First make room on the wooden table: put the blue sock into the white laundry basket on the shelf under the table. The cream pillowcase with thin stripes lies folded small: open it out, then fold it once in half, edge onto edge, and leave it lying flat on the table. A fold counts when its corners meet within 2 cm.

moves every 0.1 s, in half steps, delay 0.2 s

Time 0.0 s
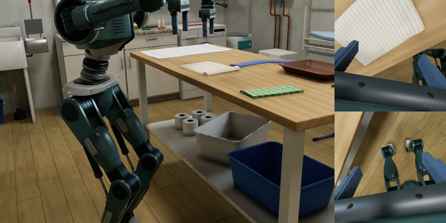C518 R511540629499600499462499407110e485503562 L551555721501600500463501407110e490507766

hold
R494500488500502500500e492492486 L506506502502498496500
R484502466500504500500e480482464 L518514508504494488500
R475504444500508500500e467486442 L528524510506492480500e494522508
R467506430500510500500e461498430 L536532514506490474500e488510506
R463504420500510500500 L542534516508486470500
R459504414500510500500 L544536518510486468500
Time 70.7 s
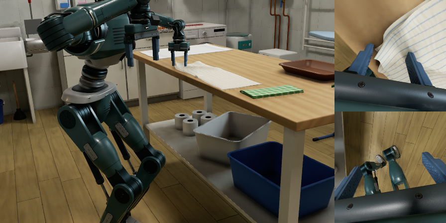C518 R476556555500600500433500425110e419525513 L514599750500600499593500463060e444523772

L500476500
L500468500
L500464500
L500466500
L500474500e496502498
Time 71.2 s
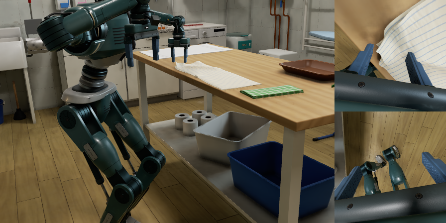C518 R476556555500600500433500425110e419525513 L514593750500600499593500463060e443522772

L500484500e494506500
hold
L500498500
hold
hold
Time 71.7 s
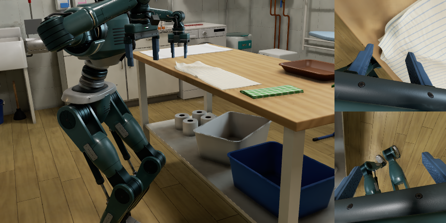C518 R476555555500600500433500425110e419525513 L514588750500600499593499463060e442522772

L508500476502492500500
L515500450502482500500
L523500428500474500500
L527498416500470500500
L529498408500466502500e590522505
L531498404500464502500
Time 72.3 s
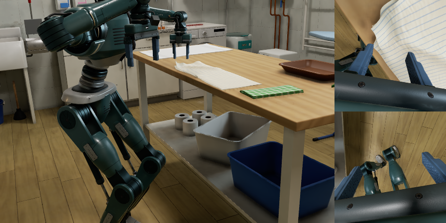C518 R476556555500600500433500425110e419525513 L517587741500600500597499474060e449522773

L533496402502464500500
L531498404502466500500
L531498404500464500500
L531498404500464500500
L531500404500464500500
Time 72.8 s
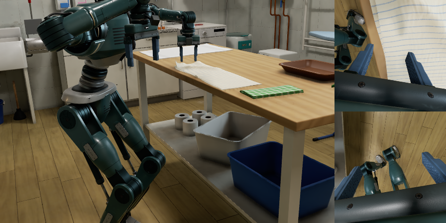C518 R476556555500600500433500425110e419525513 L526587713500600500600500507060e478528772

L533502404500464500500
L533502404500464500500
L531502402500464498500
L531502402500464498500
L533502404500466500500e571512417
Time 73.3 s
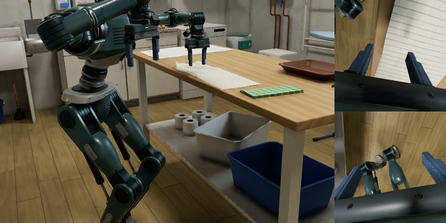C518 R476556555500600500433500425110e419525513 L534587686499600500592501540060e507536757

L533504402500466500500e565508409
L533504402500464498500e555508409
L531504402500464498500
L531506402500464500500
L533506402500464500500
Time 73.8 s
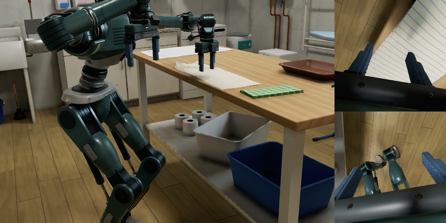C518 R476556555500600500433500425110e419525513 L543587659500600500573500568060e526540732

L533506402500466500500
L529506412500470498500
L525508424500472498500
L517514448498480500500
L512524468498488500500
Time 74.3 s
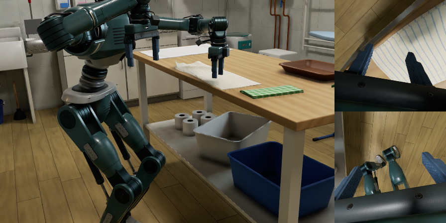C518 R476556555500600500433500425110e419525513 L551589632500600500547500588060e534542705

L506532484
L502534494
L500536498
L500534500
L500520502
